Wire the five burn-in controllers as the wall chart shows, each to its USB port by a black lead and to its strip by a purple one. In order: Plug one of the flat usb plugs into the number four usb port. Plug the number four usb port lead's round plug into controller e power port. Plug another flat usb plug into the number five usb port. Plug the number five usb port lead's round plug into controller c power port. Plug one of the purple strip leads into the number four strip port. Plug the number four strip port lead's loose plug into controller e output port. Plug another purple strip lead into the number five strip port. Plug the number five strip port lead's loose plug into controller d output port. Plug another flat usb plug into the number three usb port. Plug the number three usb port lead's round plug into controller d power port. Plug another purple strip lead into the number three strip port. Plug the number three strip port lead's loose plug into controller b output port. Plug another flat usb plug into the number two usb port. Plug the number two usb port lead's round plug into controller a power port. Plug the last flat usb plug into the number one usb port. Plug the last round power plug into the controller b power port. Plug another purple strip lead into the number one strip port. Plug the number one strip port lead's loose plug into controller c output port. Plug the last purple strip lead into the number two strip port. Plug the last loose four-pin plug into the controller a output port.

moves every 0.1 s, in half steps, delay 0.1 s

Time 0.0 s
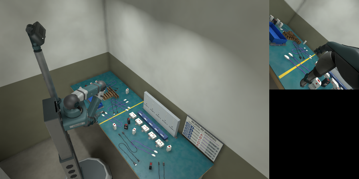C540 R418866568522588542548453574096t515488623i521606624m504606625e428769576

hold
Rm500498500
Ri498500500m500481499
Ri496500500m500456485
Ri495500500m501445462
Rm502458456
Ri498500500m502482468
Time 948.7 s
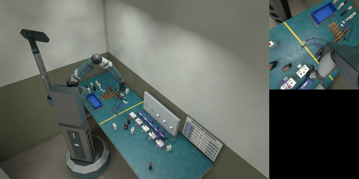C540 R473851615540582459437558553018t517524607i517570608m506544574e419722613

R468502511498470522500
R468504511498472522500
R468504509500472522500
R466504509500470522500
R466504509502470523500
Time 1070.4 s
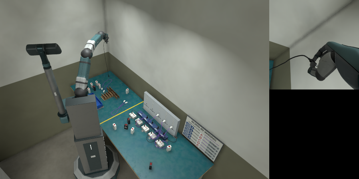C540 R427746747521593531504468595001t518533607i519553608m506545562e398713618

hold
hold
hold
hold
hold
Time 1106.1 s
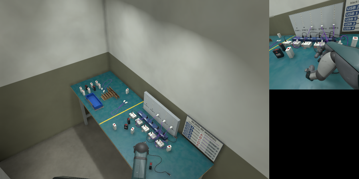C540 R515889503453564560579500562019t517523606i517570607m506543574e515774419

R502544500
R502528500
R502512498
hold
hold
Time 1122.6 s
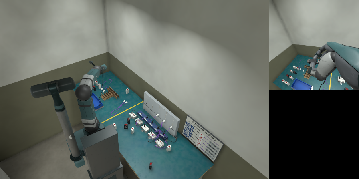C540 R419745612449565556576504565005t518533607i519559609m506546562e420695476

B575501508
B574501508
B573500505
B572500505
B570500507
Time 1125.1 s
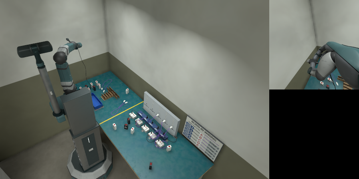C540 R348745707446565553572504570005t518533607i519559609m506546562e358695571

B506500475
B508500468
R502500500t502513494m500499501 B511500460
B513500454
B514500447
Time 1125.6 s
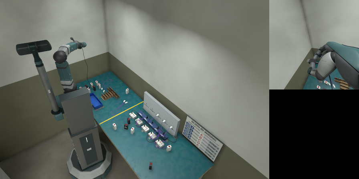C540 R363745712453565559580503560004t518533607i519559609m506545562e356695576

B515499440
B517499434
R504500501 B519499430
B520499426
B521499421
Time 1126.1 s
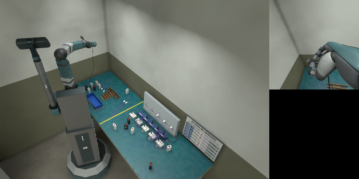C540 R394745717468565569592503539004t519533607i519559609m506545563e355695586

R502500498500500500500 B522498418
B523498415
B523498414
B523498414
B523498414
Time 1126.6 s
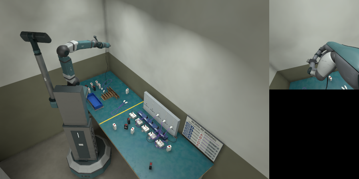C540 R434745711491565575600503509004t519533607i519559609m506545563e356695599

B523498415
B522498417
B522498419
B521498422
B520498427
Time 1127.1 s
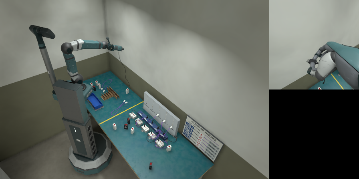C540 R470745695514565574598503479004t519533607i519559609m506545563e362695611

B518499431
R500498500 B517499436
B516499441
B514499447
B512499455
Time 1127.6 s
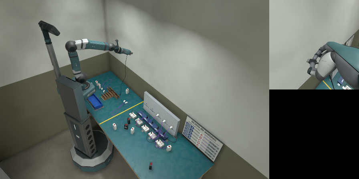C540 R493745676530565569590503457004t519533607i519559609m506545563e368695619

R498500498 B510499462
B508499470
R500500500 B506499477
B504499486
R498500502 B502499493
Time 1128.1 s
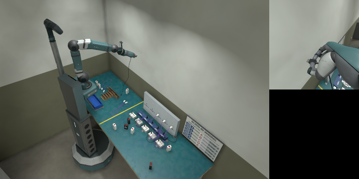C540 R501745666537565566586504448004t519533607i519559609m506545563e372695622

hold
R498498500
hold
hold
hold
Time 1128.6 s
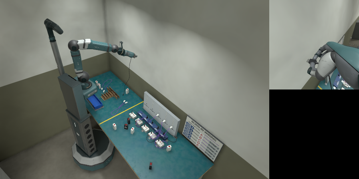C540 R501745666537565566585504448004t519533607i519559609m506545563e372695622

hold
B500500500
hold
hold
hold
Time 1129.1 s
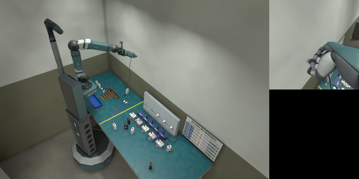C540 R501745666537565566585504448004t519533607i519559609m506545563e372695622

hold
hold
hold
hold
hold
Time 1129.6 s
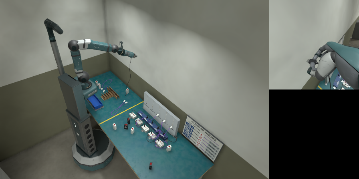C540 R501745666537565566585504448004t519533607i519559609m506545563e372695622

hold
hold
hold
hold
hold
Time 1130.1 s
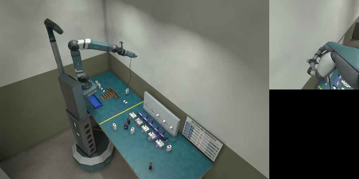C540 R501745666537565566585504448004t519533607i519559609m506545563e372695622

R508500491500502500500
R515500480500506500500
R531502462500510500500t501513493
R542504444500514500500
R551504425500518500500
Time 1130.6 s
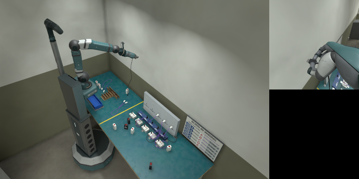C540 R507745659541565564582504443004t519533607i519559609m506545563e375695623

R557502410500520500500t501516491i503483488
R557504402498522500500t502519489i504480486
R551504399498522500500t502521487i505478483
R548504396498522500500t502524485i505476481
R542504393498522500500t503526483i507474479
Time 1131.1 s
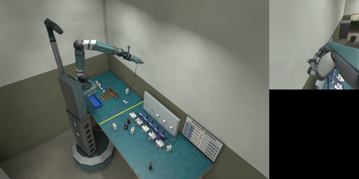C540 R521746635552566555570504429004t518533607i518559609m506545563e385695624

R538504391498522500500t503527481i507473477
R534502390500522498500
R529502387500520498500
R525504387498520500500
R521504386498520500500
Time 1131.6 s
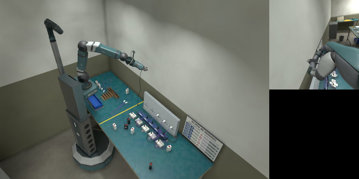C540 R530747607561566544556504418004t519533607i518559609m506545563e394696621

R517504385500520500500
R511502384500520500500
R507502386498520500500
R503504385498520500500
R499504384498520500500
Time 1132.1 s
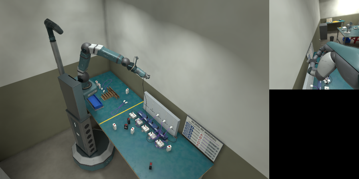C540 R533748578567566533542503409004t519533607i518559609m506545563e402698615

R495504386498518500500
R488502387500518500500
R484502388500518500500
R482502388500518500500t502526482i506474478
R478502387498518500500
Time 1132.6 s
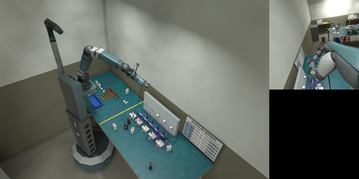C540 R531748549572566522526503404004t518533607i518559609m506545563e407701607

R476504389498518500500t503527481i507473477
R471504392500518500500
R467502393500518500500
R463502393498518500500t502526482i506474479
R460504396498516500500t502523484i506476481
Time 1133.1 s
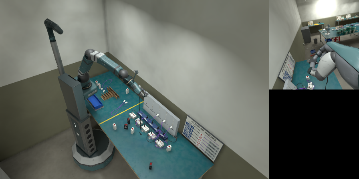C540 R524749521574566510511503401004t518533607i518559609m506545563e410705598

R462506411498514500500
R467510428500512500500t502526482i506474478
R478516452500508500500
R485522471500506500500t502522485i506477482m500501499
R492526487t501518489i504480486m500501498
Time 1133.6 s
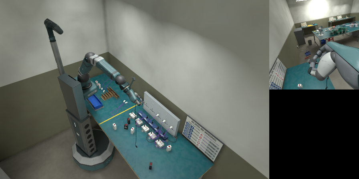C540 R517753505575566503502503400004t518533607i518559609m506545562e411708592

R495528495t500514492i503483489
R498534500t500513493i503485490
R500542502m500500501
R501556504
R503574509498498500500
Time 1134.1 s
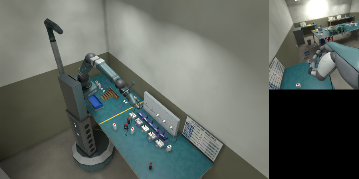C540 R517763505575566503501503400004t517533607i520559609m506546562e413709591

R504590515
R506596523500496500500
R512590536497492504500
R518578550495486505500
R523558567490482509500
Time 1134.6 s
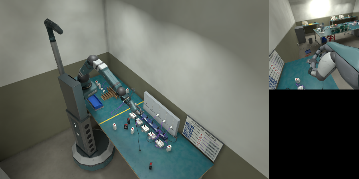C540 R519786512573568506508501400004t517533607i521559609m506546562e417712589

R529542580488476512500
R532532588486472514500
R533528595486470514500t503513494m500499501
R531526596484470512500
R526526598484470512500t503514493i501483489
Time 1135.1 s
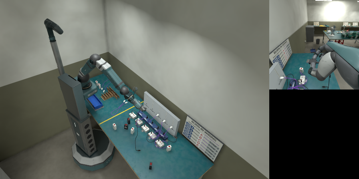C540 R527796535563577513532490406004t517533607i521559609m506545563e421712595

R524524597484470512500
R522524599482470511500
R518526598482470511500t502513493i502485490
R514526598482470511500t502513493
R512526597482470511500
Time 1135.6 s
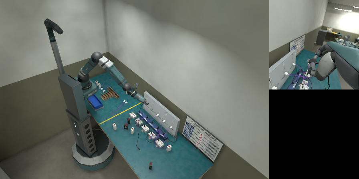C540 R531803559550585515557480421004t518533607i519559609m506545563e423711602

R510526597482470509500
R506526596482470509500
R502526596483470507500
R499528593481470507500
R498528587481470507500
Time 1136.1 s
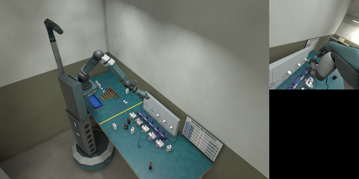C540 R532810583540591512578473444004t518533607i519559609m506545563e426710609

R497532577480470509500
R495534566479472507500
R493540556477472506500
R492542545477474506500
R493544541477474506500
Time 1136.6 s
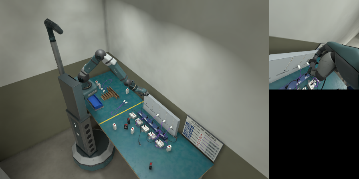C540 R530820598531595502591470471004t518533607i519559609m506545563e430712613

R493544539477474506500
R491544539477474506500
R491544539475474504500
R490544539475472504500
R490544537475472504500
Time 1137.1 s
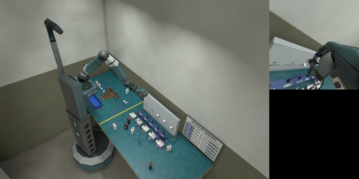C540 R528832608528595487596472501004t518533607i519559609m506545563e435717616

R488544537477474504500
R488544537477474504500
R491546533475474504500
R491548529475474502500
R495546519475474502500
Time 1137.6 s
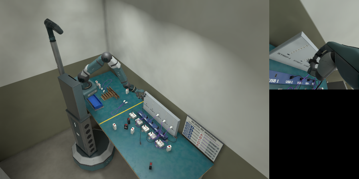C540 R525844615530592473593479529004t518533607i519559609m506545563e442723620

R500540510473476502500
R506526499471476501500
R507510493471478501500
R510492489473478502500
R508482487475480502500
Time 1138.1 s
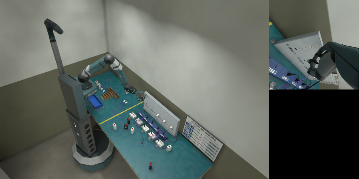C540 R527849615535583457585491552004t518533607i519559609m506545563e445727621

R506486491484488501500
hold
hold
R500500500500500500500
hold
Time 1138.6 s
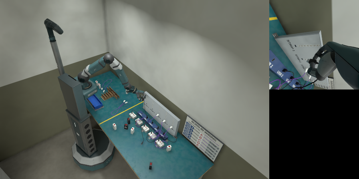C540 R527847613537580453582496557004t518533607i519559609m506545563e444726621

R500504498496498499500
R505518495490492500500
R508540491486490502500
R505566493488492502500
R503586496492494501500
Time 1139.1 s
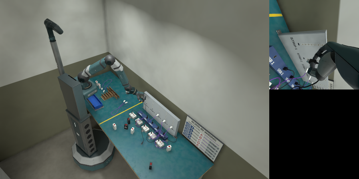C540 R528855612539576449579501562004t518533607i519559609m506545563e449732620

R502596498
R500594498t502516491i503483488
R498584498t502519489i504480486
R498572500504502501500t503522487i505478484
R500560500506506499500t503524484i505476481
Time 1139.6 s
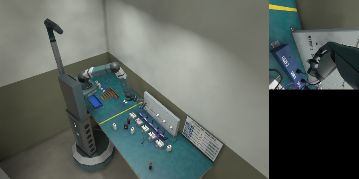C540 R529878611539576448578502562004t518533607i518559609m506545563e459751619

R500550500508506499500t503522487i505478484m500500499
R500542500506506499500t502518490i504482487m500501498
R500534500506504501500t501514493i503485491
R500524500504504501500m500501500
R500514500m500500501
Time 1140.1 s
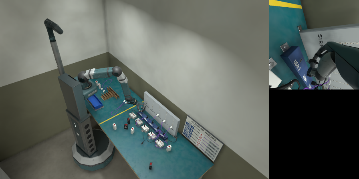C540 R529888611537579451581499558005t518533607i519559609m506546561e461761619

hold
hold
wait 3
R498500502
hold
hold
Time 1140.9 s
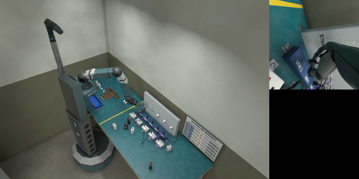C540 R528889611537579451581498558005t518533607i520559609m506546562e462761619

hold
R500488500
R500474502496498499500
R500452500494494499500
R501436496494496499500
R502426488498500500500
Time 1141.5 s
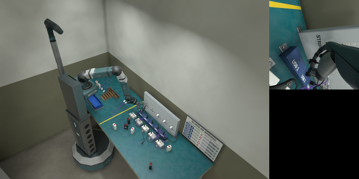C540 R528884611538578450580499560005t518533607i520559609m506546562e460756619

R504428478504508499500
R503434468512516498500
R505442460518524499500
R506446454523528498500
R504450454523528496500
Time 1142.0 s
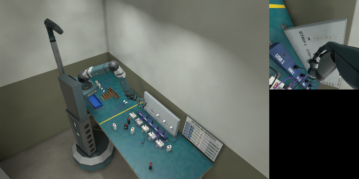C540 R529865604533581453587493549005t518533607i520559609m506546562e453739615

R502450454523528496500
R502450454523528496500
R500450453523528496500
R500450453523528494500
R500450453523528494500
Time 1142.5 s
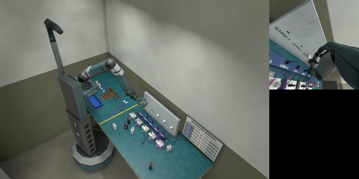C540 R529852593526589464596481523005t518533607i520559609m506546562e447730610

R498450451523528494500
R496450451523528494500
R496450451523528494500t503513493i502485490
R496450453523528494500
R496450453522528491500
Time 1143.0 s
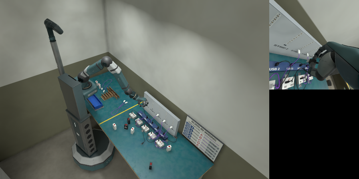C540 R529839581524594477596474493005t519532607i518559609m506546562e439723605

R494450452522528491500
R492450452522528491500
R491448454522528491500
R493448458522526489500
R493444466524526490500
